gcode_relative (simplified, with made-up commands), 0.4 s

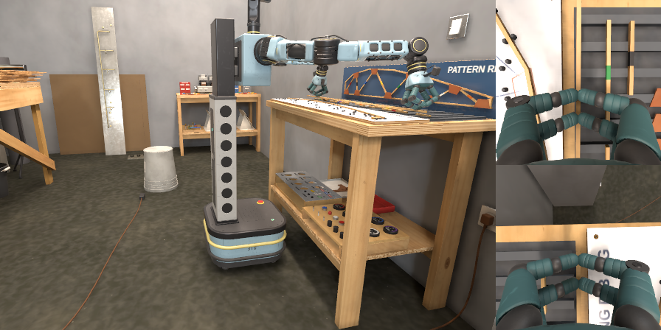R 491 -661 884, 0 -35 -94, -100 1 0, 0, tips 19 -7 108, 19 6 109, -19 7 109, -19 -7 109. L 502 186 883, 1 34 -94, 100 -1 0, 0, tips 19 6 108, 19 -7 108, -19 -7 109, -19 7 109. Base. Camera -354 -1561 998, 23 93 -28, 97 -24 0

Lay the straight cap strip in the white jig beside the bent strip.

T1 G91 G1 X-77.2 Y0.2 Z3.7 A0.3 B0.4 C0.1 S0.0
T2 G91 G1 X-81.4 Y-0.3 Z4.0
